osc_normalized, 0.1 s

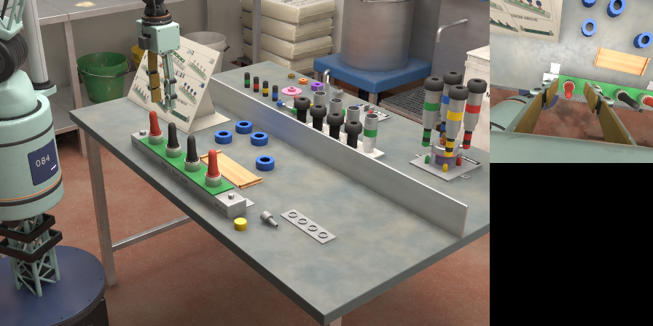R 485 183 194, 1 0 -100, 89 -45 1, 70. Base. Camera 1461 -1376 939, -36 80 -47, 91 41 0

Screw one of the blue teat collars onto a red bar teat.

[0.089, 0.140, -0.025, 0.004, 0.001, 0.040, 0.21, 0.000, 0.000, 0.000]
